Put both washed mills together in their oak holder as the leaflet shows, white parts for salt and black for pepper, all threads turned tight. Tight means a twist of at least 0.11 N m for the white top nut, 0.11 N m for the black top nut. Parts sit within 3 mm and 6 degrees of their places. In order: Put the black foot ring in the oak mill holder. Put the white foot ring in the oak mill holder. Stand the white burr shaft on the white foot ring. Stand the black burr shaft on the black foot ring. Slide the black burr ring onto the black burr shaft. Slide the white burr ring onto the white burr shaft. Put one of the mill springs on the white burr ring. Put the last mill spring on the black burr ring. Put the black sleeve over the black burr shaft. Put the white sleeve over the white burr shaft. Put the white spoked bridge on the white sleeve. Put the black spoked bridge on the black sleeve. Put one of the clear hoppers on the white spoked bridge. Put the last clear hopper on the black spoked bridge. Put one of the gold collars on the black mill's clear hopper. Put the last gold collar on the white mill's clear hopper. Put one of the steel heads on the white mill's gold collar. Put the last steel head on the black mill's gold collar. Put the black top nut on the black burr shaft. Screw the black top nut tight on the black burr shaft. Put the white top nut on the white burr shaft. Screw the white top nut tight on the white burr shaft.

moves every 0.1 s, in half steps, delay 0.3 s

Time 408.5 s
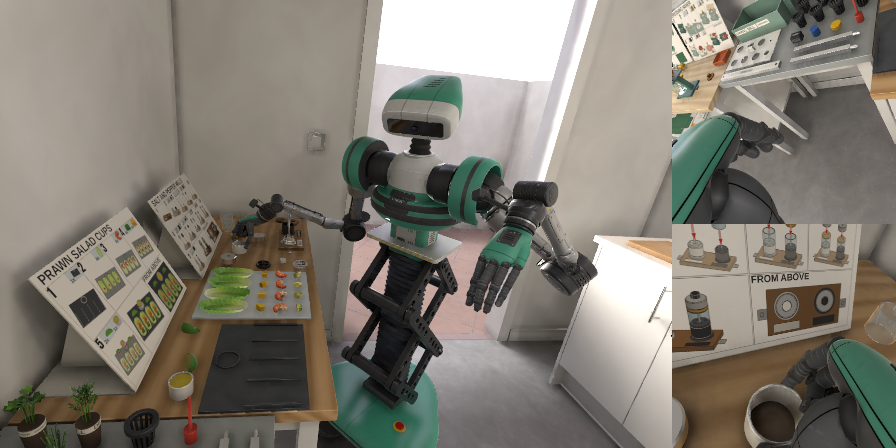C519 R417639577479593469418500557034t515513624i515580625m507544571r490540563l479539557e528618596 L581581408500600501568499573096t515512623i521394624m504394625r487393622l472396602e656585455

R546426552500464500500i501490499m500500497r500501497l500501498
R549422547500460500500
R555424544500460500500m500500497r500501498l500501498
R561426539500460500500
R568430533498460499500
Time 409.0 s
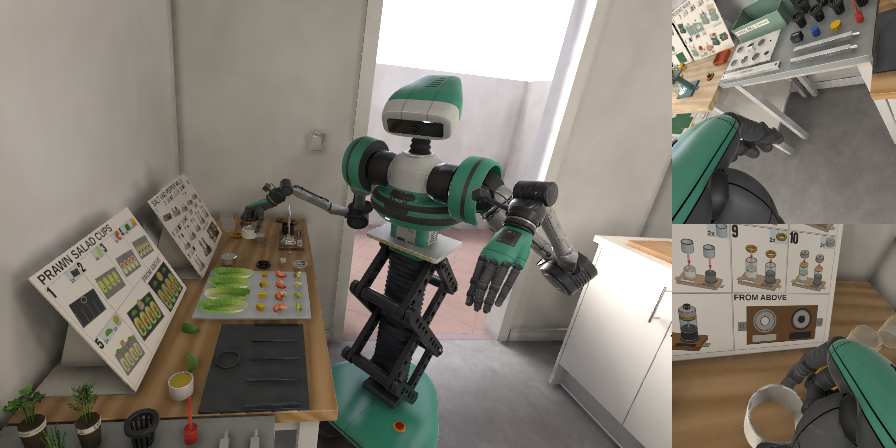C519 R425624587484593466409500541034t515513624i515579625m507544566r490540559l479540554e533609613 L581581408500600501568499573096t515512623i521394624m504394625r487393622l472396602e656585455

R574434528498460499500m500501499r500501499l500501499
R579440525500460500500
R584448521501462498500
R584462515500468497500r499501499
R564490511498480499500
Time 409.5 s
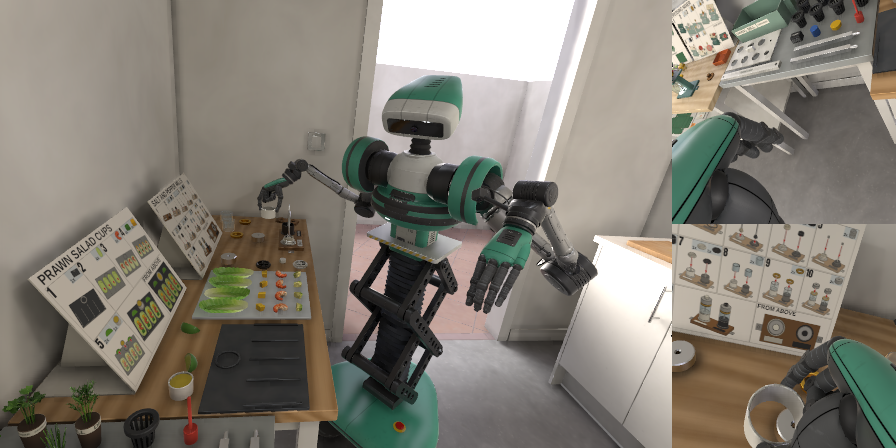C519 R445603597498593463400499502034t515513624i515579625m507545563r490542557l478541551e545598623 L581581408500600501568499573096t515512623i521394624m504394625r487393622l472396602e656585455

R541522506498490499500
R520560503
R507588500e541508466
R500604500e545486484
R500604500e543466503
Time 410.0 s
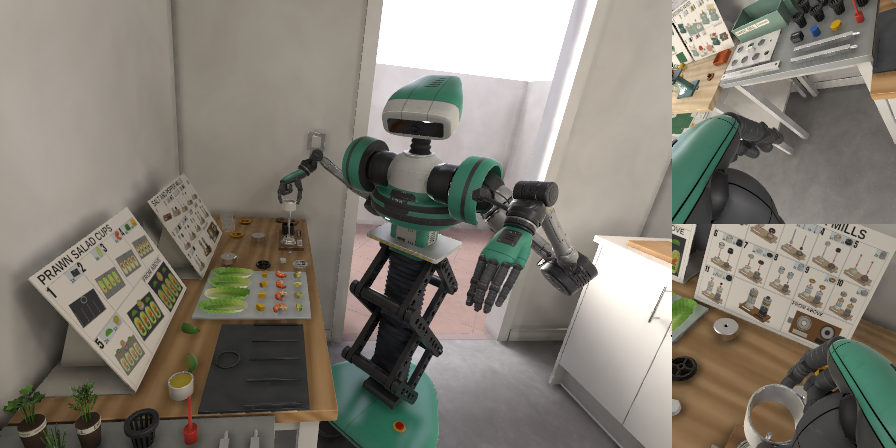C519 R461601600506593464402499482034t515513624i515579625m507545563r489542556l478542551e556598618 L582581408500600501568499573096t515512623i521394624m504394625r487393622l472396602e656585455

R502586501e532464511
R502560501e517474510
R500532500e508488506
hold
hold
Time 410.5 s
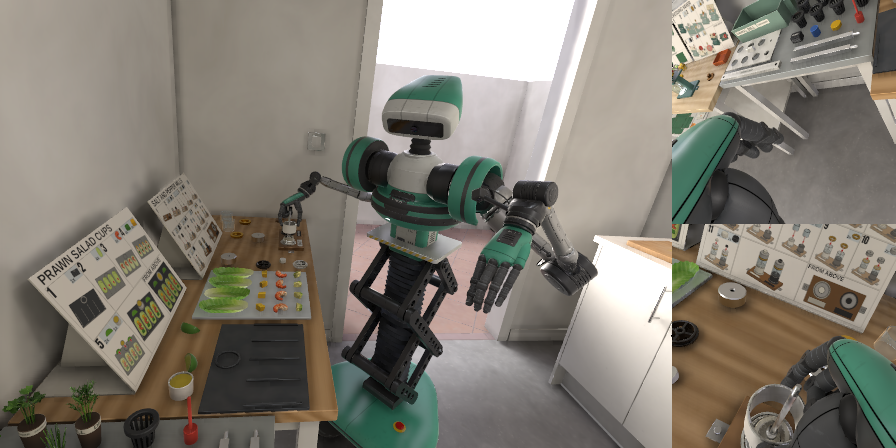C519 R462626600507593463402500482034t515513624i515579625m507545563r489542556l478542551e565592617 L581581408500600501568499573096t515512623i521394624m504394625r487393622l472396602e656585455

hold
hold
R498510506e500496503
R496520509e498490509
R495520506e499488512
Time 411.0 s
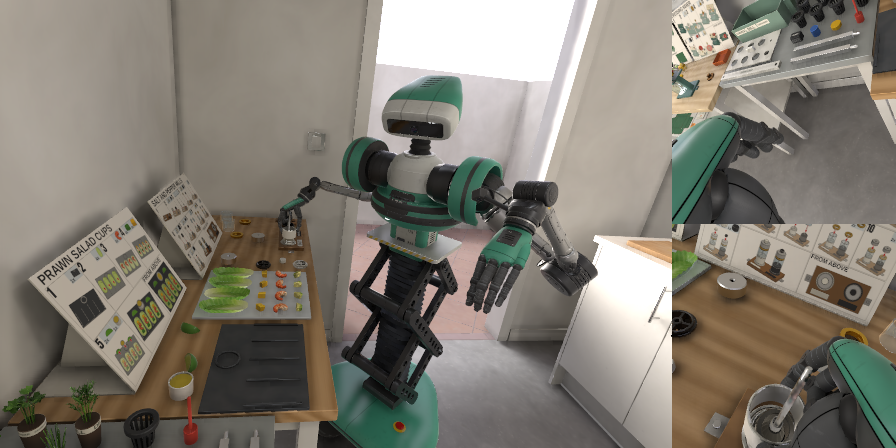C519 R462628600507593463402500482034t515513624i515579625m507545563r489542556l478542551e565591617 L581581408500600501568499573096t515512623i521394624m504394625r487393622l472396602e656585454

R499516502e500488510
R502514501e502494504
R500512500
R500508500
hold
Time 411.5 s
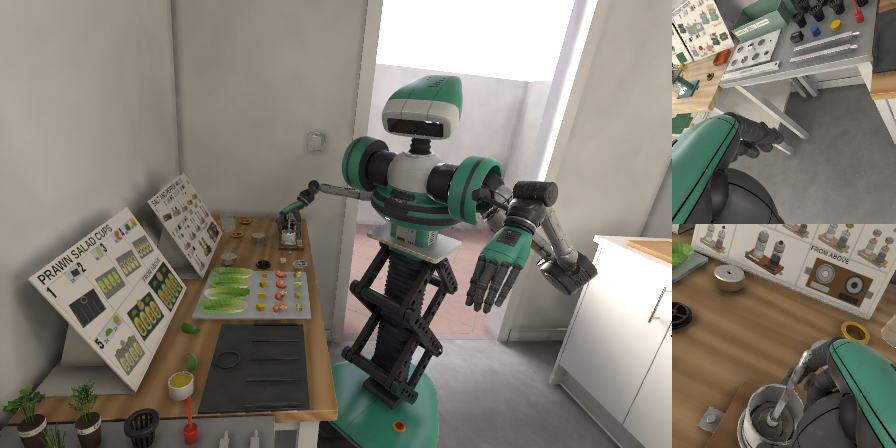C519 R461633601507593463402500482034t515513624i515579625m507545563r489542556l478542551e565589620 L581581408500600501568499573096t515512623i521394624m504394625r487393622l472396602e656585455

hold
R500500500t500505500i500495500
Rt499500500i500499500
Rt500499500i500501500
R500498500t500498500i500502500
R500496500t500498500i500502500
R500490500t500497500i500503500
R500472500t500495500i500506500m500499504r500500503l501498502
R500452500m500499506r500499504l500499503
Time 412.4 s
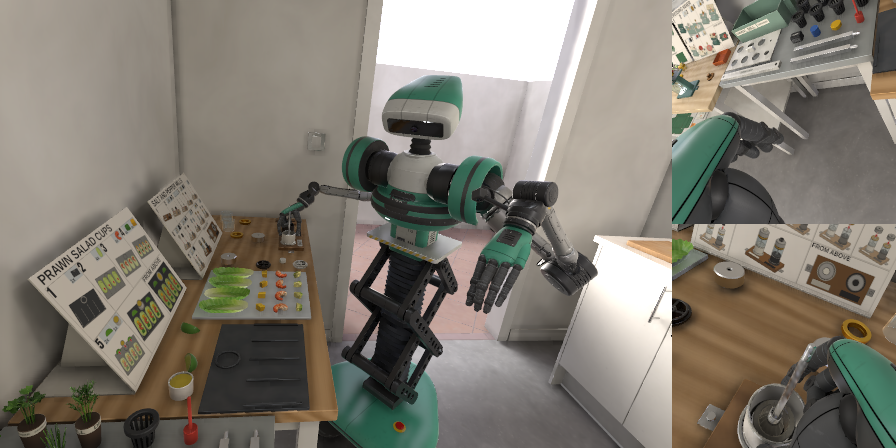C519 R461633601507593463402500482037t515511625i515581626m507545563r489542556l478542551e565589619 L581581408500600501568499573096t515512623i521394624m504394625r487393622l472396602e656585455

R500428500m500500506r500498507l501498506e496494509
R500412497m500500506l500500504e488504506
R492424487500496500500m500500505r500500504l500500502e479506512
R485450474500492500500m500499504r500500502l500500502e466514512
R481484453498482499500r500500502e452530507
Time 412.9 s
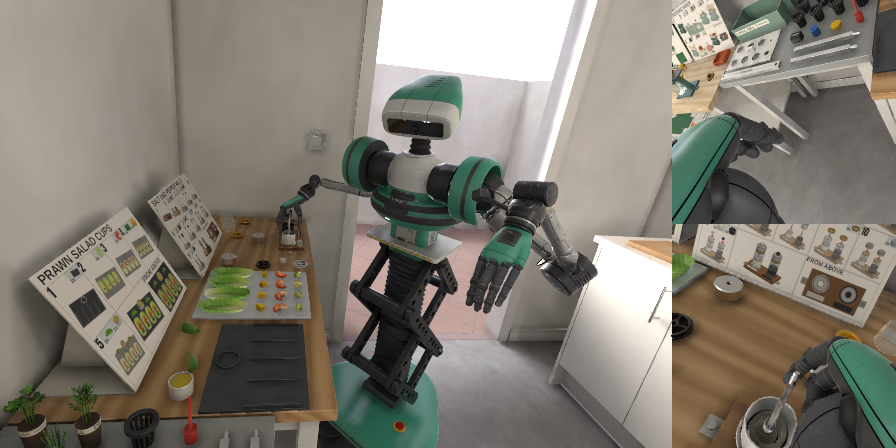C519 R461623602506593463402500482045t515506625i515587626m507544568r490541560l478540554e565587621 L581581408500600501568499573096t515512623i521394624m504394625r487393622l472396602e656585455

R481508433498470499500m500500501e447528507
R488522423500464500500r500500502l501500501
R501528423500462500500
R514532425500462500500
R523534427499462502500l500499501
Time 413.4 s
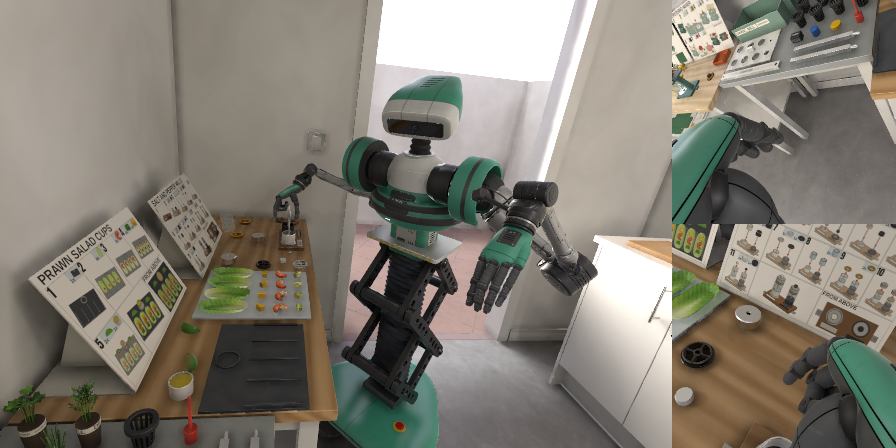C519 R457614590513593465406500466045t515506625i515588626m507543574r490541565l478540558e553593624 L581580408500600501568499573096t515512623i521394624m504394625r487393622l472396602e656585455

R530534430499462502500
R535536434500462500500
R541538439500462500500
R545540444500464500500
R550544450500464500500
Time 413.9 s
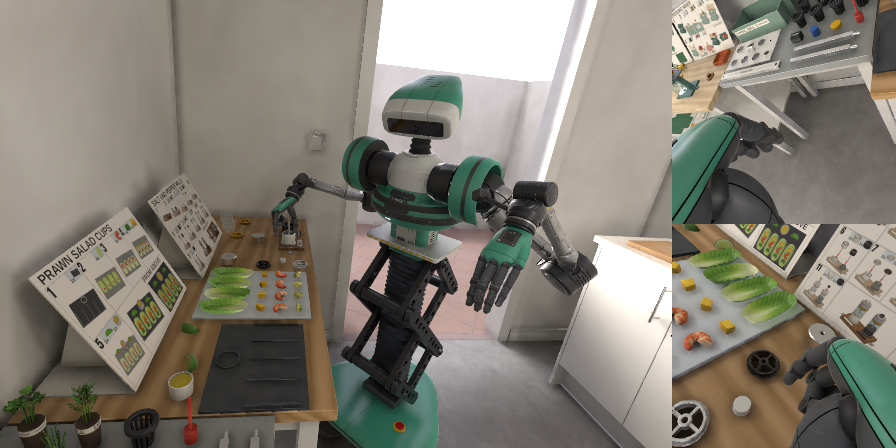C519 R463623570524593471424500436045t515506625i515588626m507544574r490540566l478539560e547595625 L581581408500600501568499573096t515512623i521394624m504394625r487393622l472396602e656585455

R549548455500468500500
R540546467498478499500
R524540481500488500500
R512524491
R504508498
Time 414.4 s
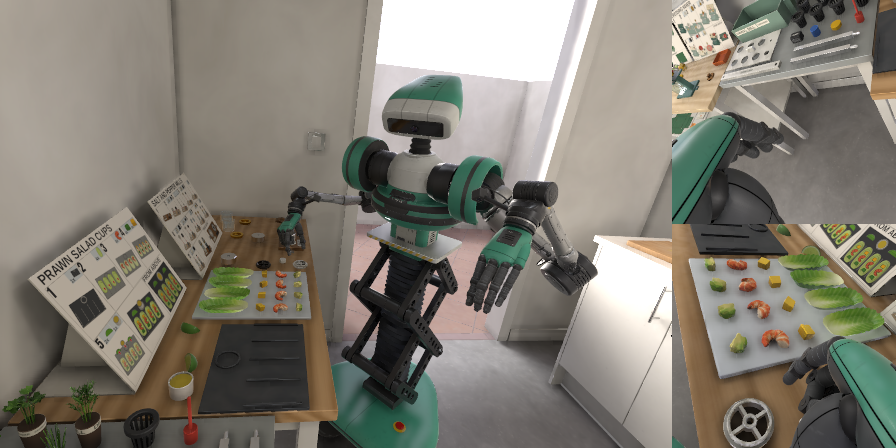C519 R476635557532593481448500415045t515506625i515588626m507544574r490540566l478539560e546596624 L581581408500600501568499573096t515512623i521394624m504394625r487393622l472396602e656585455

hold
hold
hold
hold
hold
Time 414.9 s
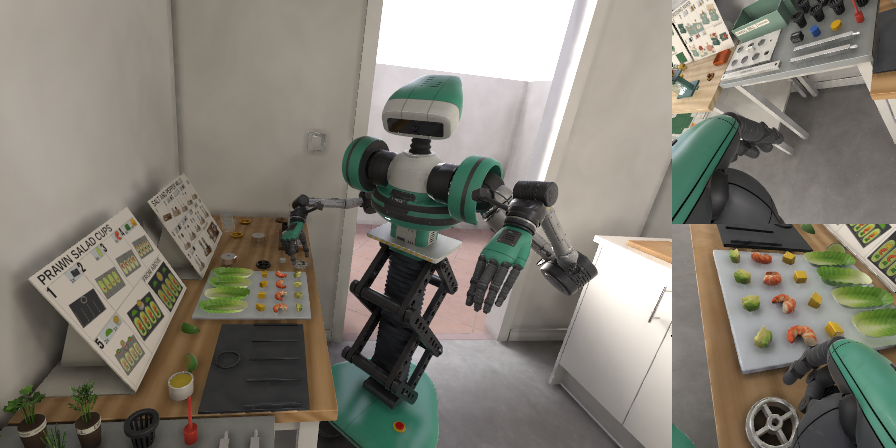C519 R478640555533593482451501413045t515506625i515588626m507544574r490540566l478539560e547596624 L581581408500600501568499573096t515512623i521394624m504394625r487393622l472396602e656585455

R498500499
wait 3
R499510502
R499522504
R500526503
R500524500
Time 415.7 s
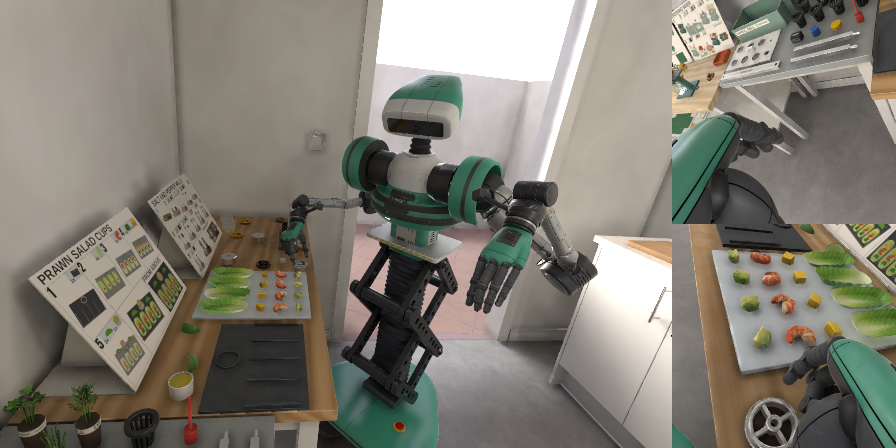C519 R478640555533593482451501413045t515506625i515588626m507544574r490540566l478539560e546596624 L581581408500600501568499573096t515512623i521394624m504394625r487393622l472396602e656585455

hold
R500504500
hold
hold
Rt500505500i500495500
Rt500510500i500489500
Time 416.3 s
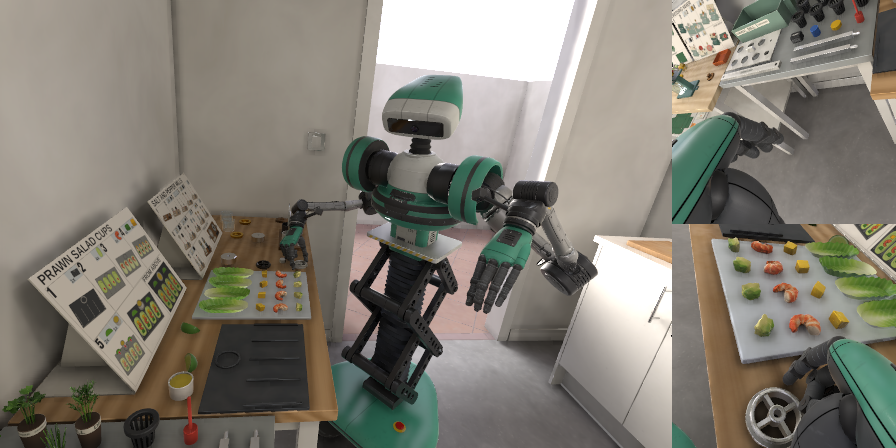C519 R478645555533593482451501413045t516506624i515588626m507544574r490540566l478539560e546597623 L581581408500600501568499573096t515512623i521394624m504394625r487393622l472396602e656585455

Rt500511500
Rt499504500i500497500r500500499l501500499
R499502502t499504500i500497500m500500497r500500497l501501498
Rl501500497
Rt499504500i500496500m500500497r500500497
Rt498505499m500500497r500500497l500500498
R499490502
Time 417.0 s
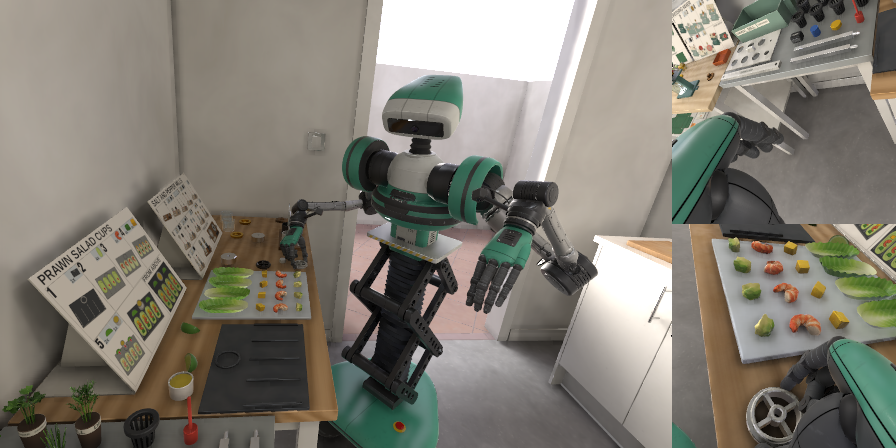C519 R478645556533593482451501413035t517512625i515580626m507544572r490540565l479539558e546597623 L582581408500600501568499573096t515512623i521394624m504394625r487393622l472396602e656585455

R496470505
R490444517499498502500t500504500i500495499r500501499l500501499
R482424534498496499500
R473416550498494499500
R467416560500492500500t502505500
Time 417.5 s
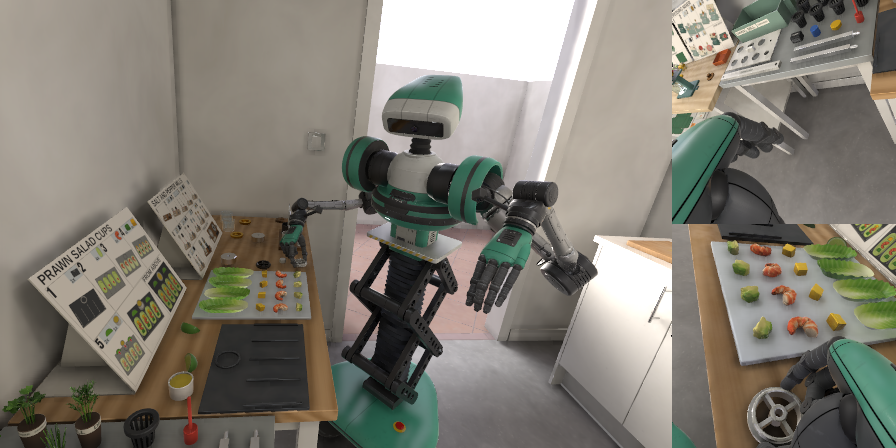C519 R477641556532593482451500413034t515513624i515580626m507544569r490540562l479539556e546595625 L581581408500600501568499573096t515512623i521394624m504394625r487393622l472396602e656585455

R463418565501490498500
R462422567501490498500
R460426570500490500500
R457428573500492500500
R455432576500492497500
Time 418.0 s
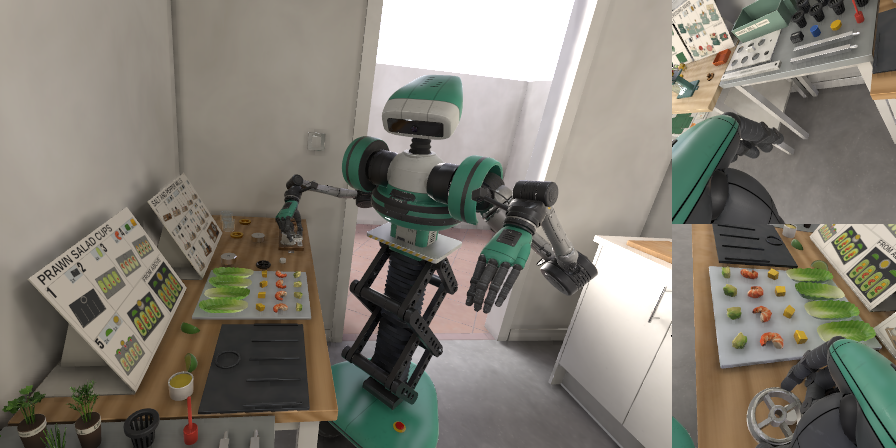C519 R469619571533593484456500410034t516513624i515579625m507544569r490541561l478540555e536591631 L581581408500600501568499573096t515512623i521394624m504394625r487393622l472396602e656585455

R454438581500490497500
R454454581501492498500
R456476575500494500500
R467502558500494500500
R479526534
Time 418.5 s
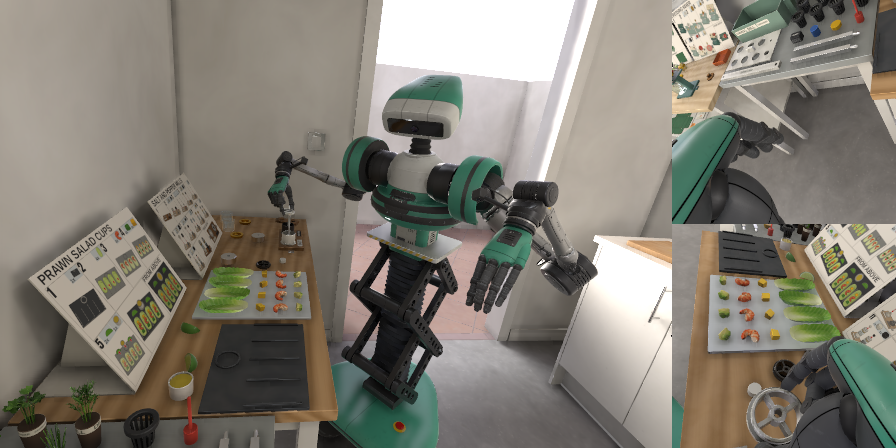C519 R458601591535593486463499407034t516513624i515579625m507544569r490541561l478540555e523585635 L581581408500600501568499573096t515512623i521394624m504394625r487393622l472396602e656585455

R491532516
hold
hold
R500500500
hold
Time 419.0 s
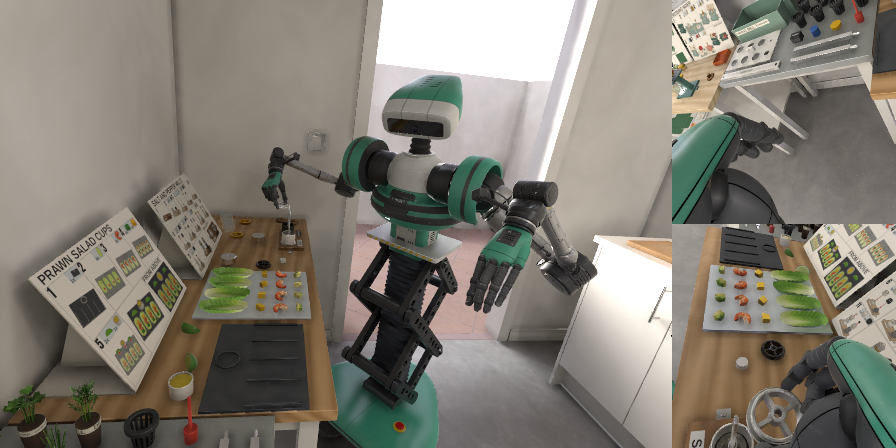C519 R452604602535593487466499406034t516513624i515579625m507544569r490541561l478540555e519584635 L581581408500600501568499573096t515512623i521394624m504394625r487393622l472396602e656585455

hold
R520498497
R539498495t499505500e538502503
R546500495e544504501
R541504496
R522506497
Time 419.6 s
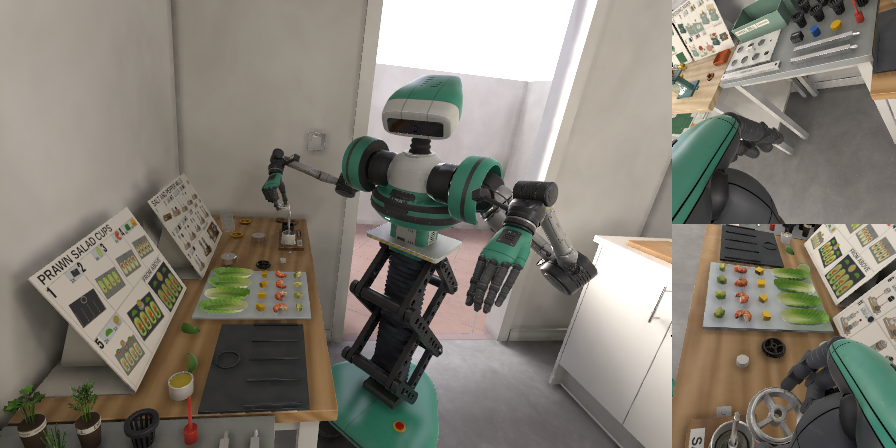C519 R454604601535593487466500406034t516513624i515579625m507544569r490541561l478540555e523584636 L581581408500600501568499573096t515512623i521394624m504394625r487393622l472396602e656585455

R506510499
R498514499
R500522500
R500540500
R500558500
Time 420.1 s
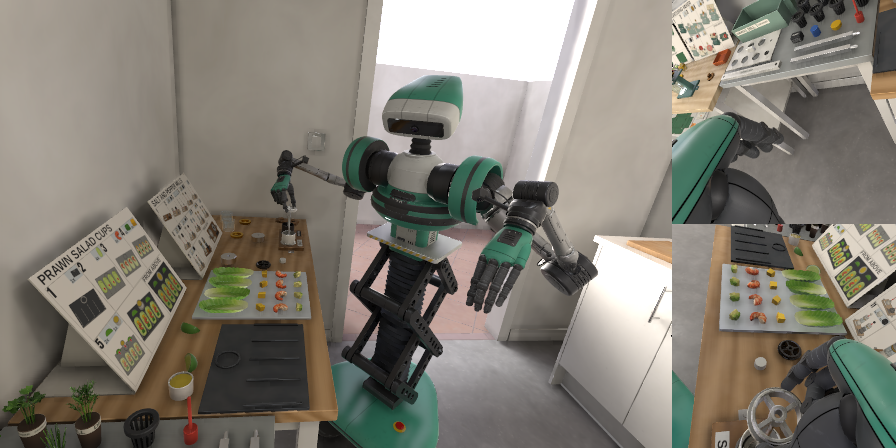C519 R461606600535593487466500406034t515513625i515579625m507544569r490541561l478540555e528586635 L581581408500600501568499573096t515512623i521394624m504394625r487393622l472396602e656585455

R500572500
R500576500
R499568502
R500552500502500501500
R500536500
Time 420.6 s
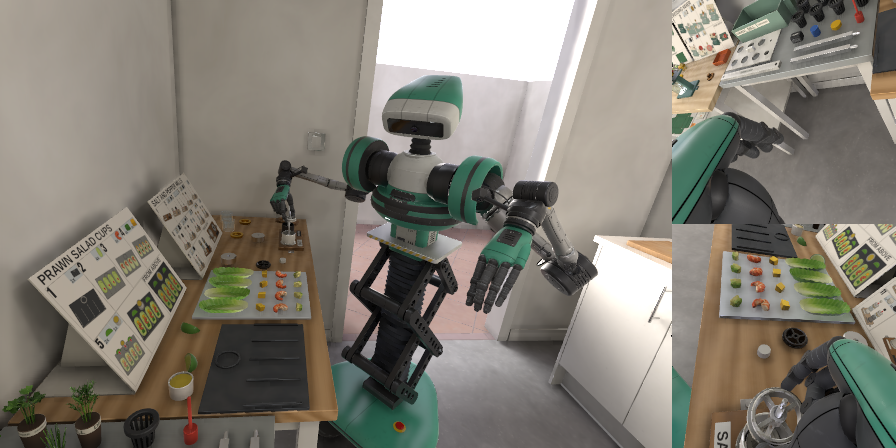C519 R461620600536593487466500406034t515513625i515579625m507544569r490541561l478540555e531589632 L581581408500600501568499573096t515512623i521394624m504394625r487393622l472396602e656585455

R500522500
R500510500
Rt501505499
R500500500
hold
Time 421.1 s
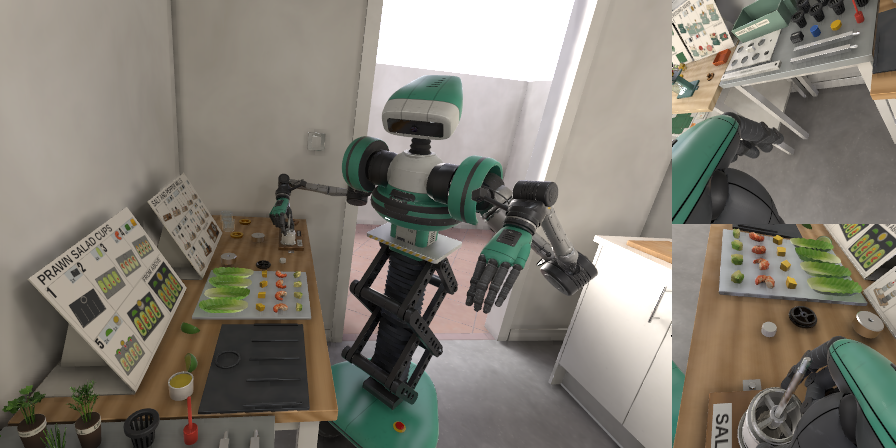C519 R461631601535593487466500406034t515513625i515579625m507544569r490541561l478540555e531591631 L581581408500600501568499573096t515512623i521394624m504394625r487393622l472396602e656585455

Rt500504500i500497500
Rt500501500i500499500
R500498500t500499500i500501500
Rt500499500i500501500
R500498500t500498500i500502500
R500496500t500497500i500503500
R500492500t500494500i500506500m500500501r500500501l500500501
R494482501i500506500m500500503r500500502l500500502
R485472504500502500500m500500504r500499503
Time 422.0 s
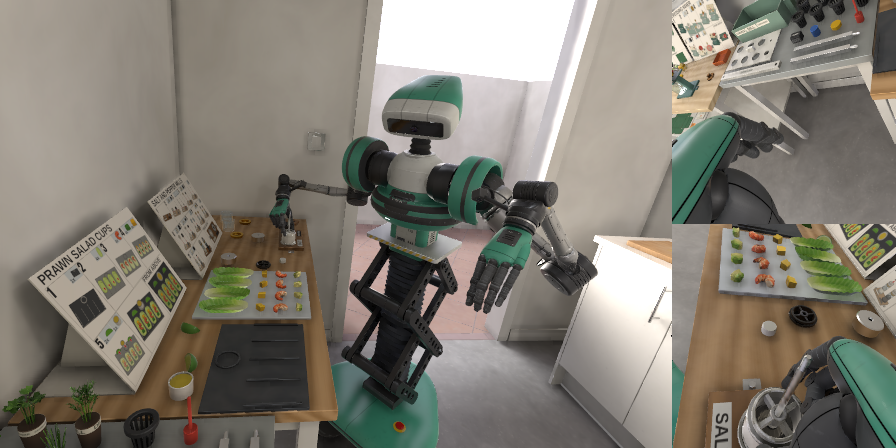C519 R461631601535593487466500406038t516511624i515582625m507544569r490541561l478540555e531591631 L581581408500600501568499573096t515512623i521394624m504394625r487393622l472396602e656585455

R464462501500508500500m500500504r500499503l500500502
R446456492500516500500t499500500r500500502
R441462463500526500500r500500502l500500501e466496502
R447476435500534500500l501500501e480504497
R462494414500538500500m500500501
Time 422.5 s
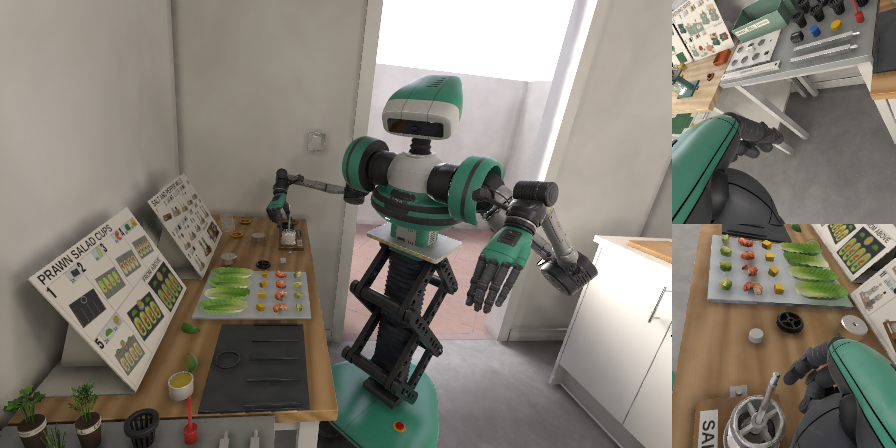C519 R456624601535593486462500407046t516505624i515588625m507544573r490540564l478540557e528590632 L582581408500600501568499573096t515512623i521394624m504394625r487393622l472396602e656585455

R475506404499540502500
R487518400499540502500l500499501
R495528401499540502500
R501536403499540502500
R504540405499540502500
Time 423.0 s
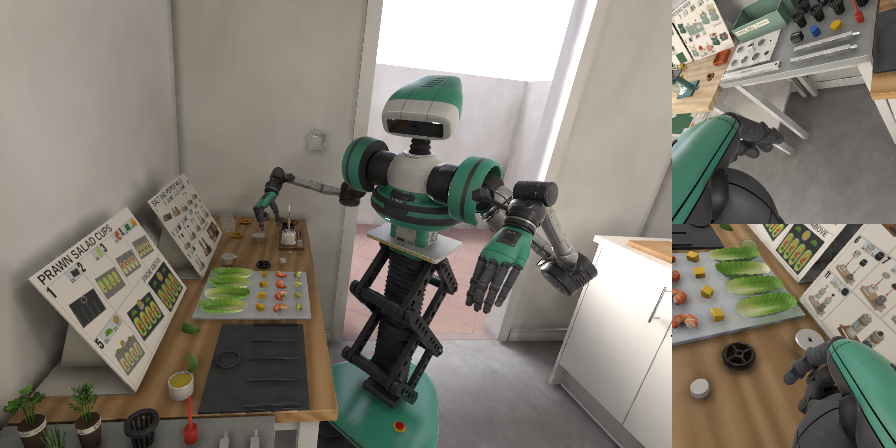C519 R444622578528593475432501426045t515506624i515588625m507544574r490540566l479540559e524594629 L581581408500600501568499573096t515512623i521394624m504394625r487393622l472396602e656585455

R507546408499536502500
R508552416499532502500
R509552439499522502500
R505544464499512502500
R503526482
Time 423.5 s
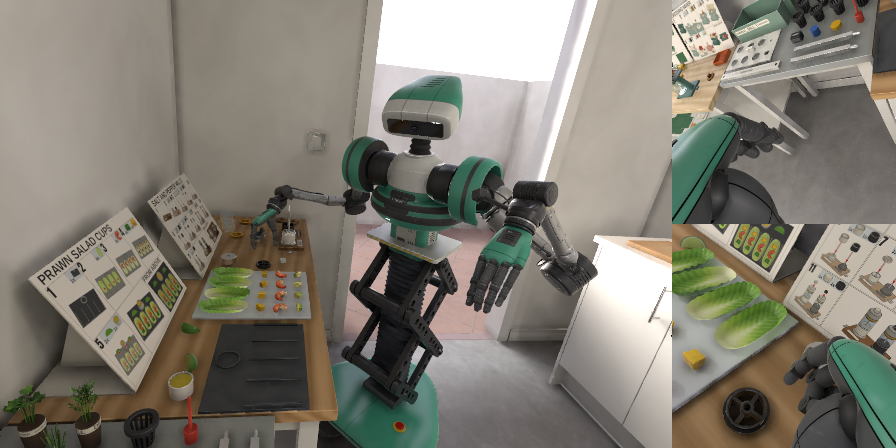C519 R444633554518593467412501453045t515506624i515588625m507544574r490540566l478539559e529601623 L581581408500600501568499573096t515512623i521394624m504394625r487393622l472396602e656585455

hold
hold
hold
R500514500
R499528502
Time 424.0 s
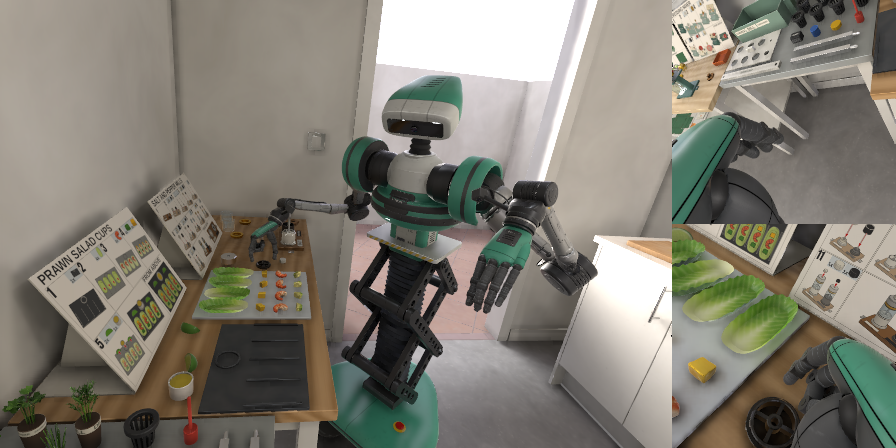C519 R445639549516593466410500457045t515506624i515588625m507544574r490540566l478539559e531604620 L581581408500600501568499573096t515512623i521394624m504394625r487393622l472396602e656585455

R499530502
R500522500
R500512500
hold
hold
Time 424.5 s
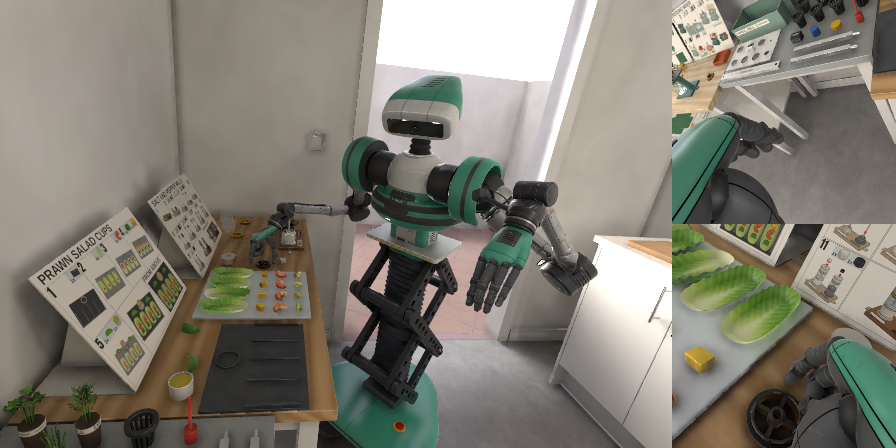C519 R445645549516593466410500457046t515506624i515588625m507544574r490540566l478539559e532604619 L581581408500600501568499573096t515512623i521394624m504394625r487393622l472396602e656585455

hold
Rt499506500i500494500
Rt499512500i500489500
Rt500505500i501496500m500500499r500500499
Rt500507500i501497500m500500497r500500497l501500498
Rt499506500i500497500
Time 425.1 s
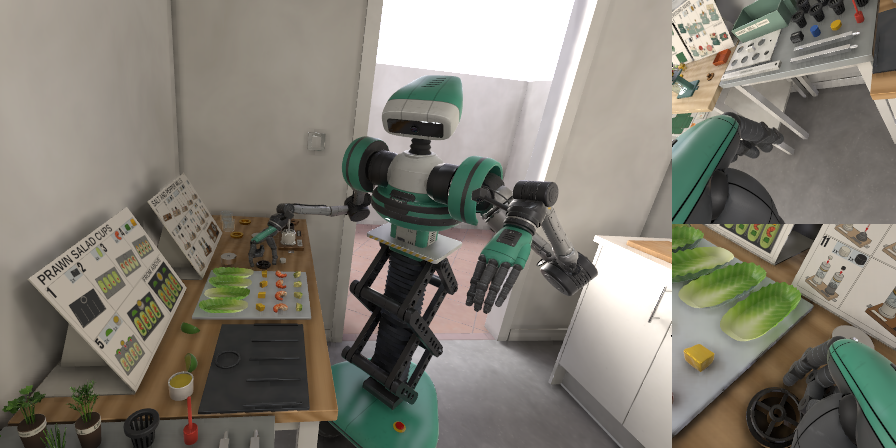C519 R445645549516593466410500457042t516507624i515582625m507544574r490540566l478539559e531604619 L582581408500600501568499573096t515512623i521394624m504394625r487393622l472396602e656585455

Rm500500497r500500497l501500497
Ri500498500m500500497r500501498
Rt499507500i500498500m500500497r500501498l500501498
hold
R500502500t499508500
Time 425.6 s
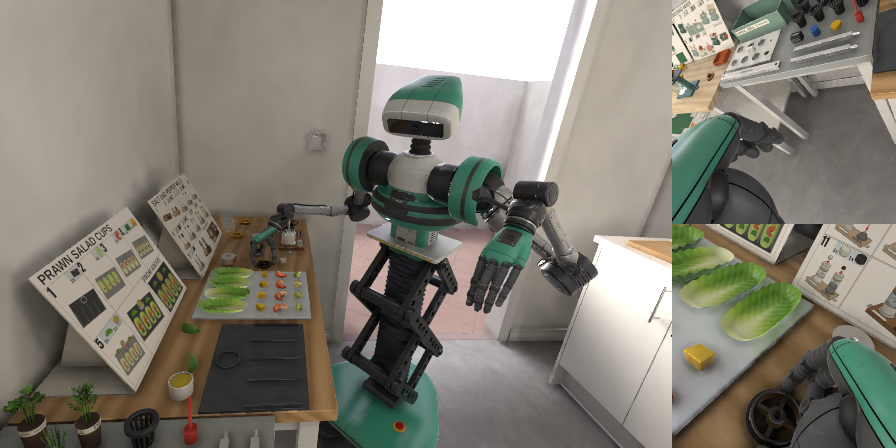C519 R445645549516593466410500457036t516510624i515578625m507544571r490540563l479539557e531604619 L582581408500600501568499573096t515512623i521394624m504394625r487393622l472396602e656585455

hold
Ri500497500r500500499
R499496502i501496500
R496486505
R493474520t500505500
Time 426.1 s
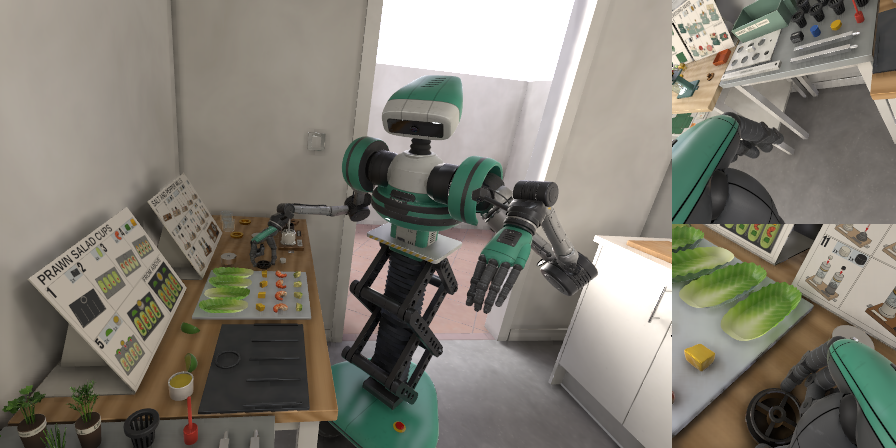C519 R445645549516593466410500457035t516512625i515579625m507544568r490541561l479540555e531604619 L582581408500600501568499573096t515512623i521394624m504394625r487393622l472396602e656585455

R487460540
R487450560500502500500
R489442574
R492438584500502500500
R497436588500502500500
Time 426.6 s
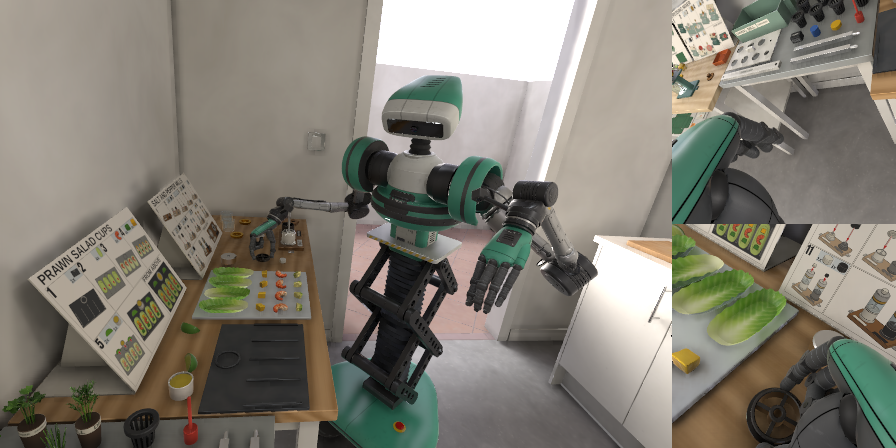C519 R442637557515593466409500458034t515513625i515579626m507544568r490541561l479540555e531601622 L581581408500600501568499573096t515512623i521394624m504394625r487393622l472396602e656585455

R501440588501502498500
R504442588501502498500
R505442589500504500500
R509444592
R511446591501502498500t502505499i500496499
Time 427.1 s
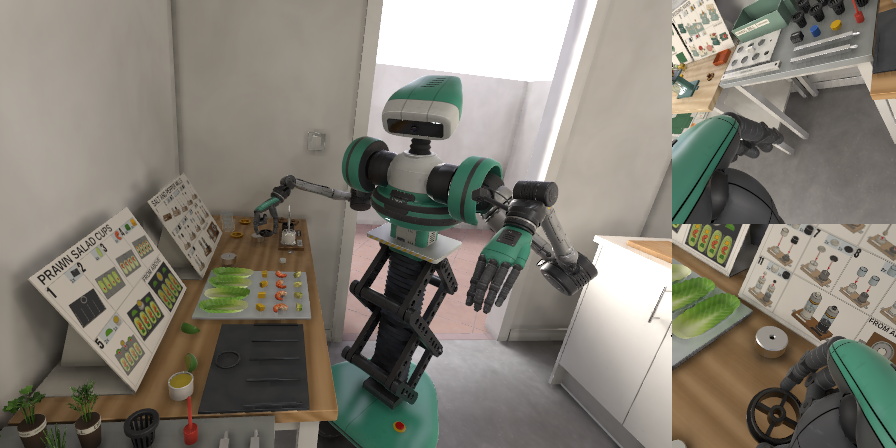C519 R442620580515593466408500460034t515513625i515579626m507544568r490541561l479540555e536594628 L581581408500600501568499573096t515512623i521394624m504394625r487393622l472396602e656585455

R513448592501502498500
R515452594498504499500
R516456595
R518460596501502498500
R518464599501502498500e494490508
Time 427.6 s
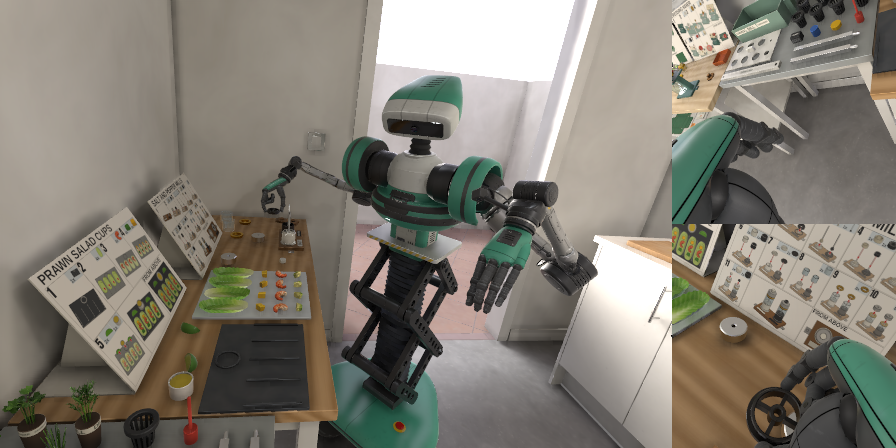C519 R444607602513593465407499462034t517513624i515579625m507544568r490541561l479540555e539590631 L581581408500600501568499573096t515512623i521394624m504394625r487393622l472396602e656585455

R522478597501502498500e489500502
R521496591500502500500e494500501
R517516570e500500500
R510534540
R502532517t499504500
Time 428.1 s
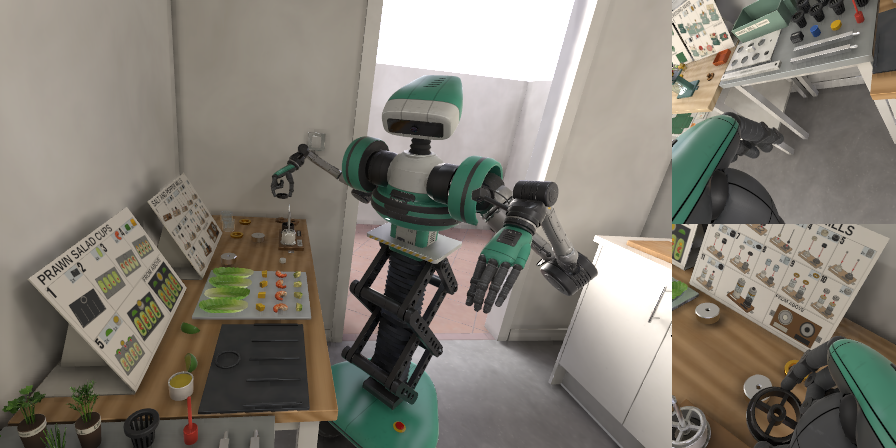C519 R450598630513593464406499465034t517513624i515579625m507544568r490541560l479540555e539587633 L581581408500600501568499573096t515512623i521394624m504394625r487393622l472396602e656585455

R499518504
R500504500
hold
hold
hold
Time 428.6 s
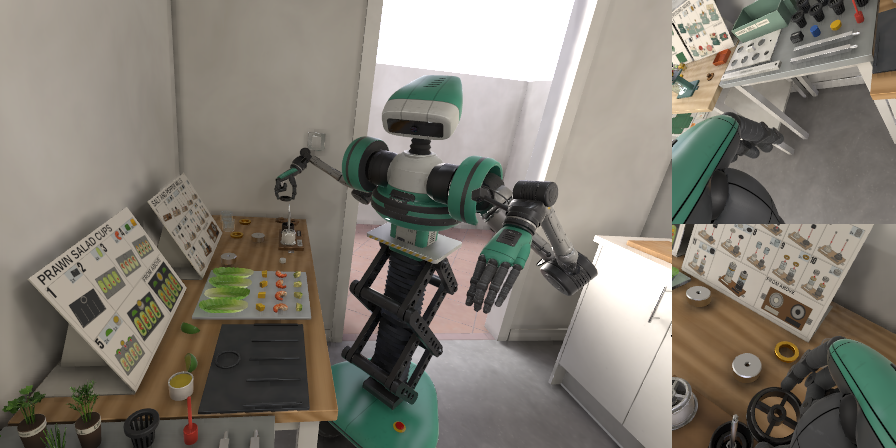C519 R452604636513593464406499465034t516513624i515579625m507544568r490541561l479540555e539588632 L581581408500600501568499573096t515512623i521394624m504394625r487393622l472396602e656585455

R510500483
R521498468
R527500465
R523502470
R514506481
R505508494
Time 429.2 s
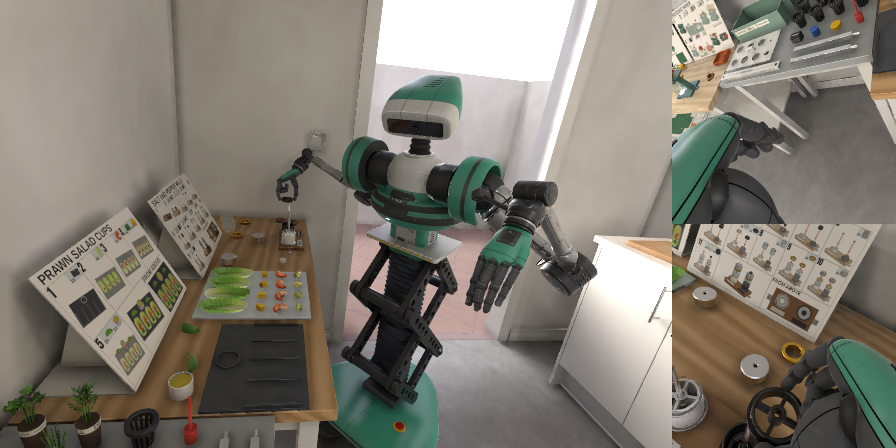C519 R455604631513593465406500465034t516513624i515579625m507544568r490541561l479540555e543590630 L581581408500600501568499573096t515512623i521394624m504394625r487393622l472396602e656585455

R500514500
R499522502
R500538500
R500558500
R498572499
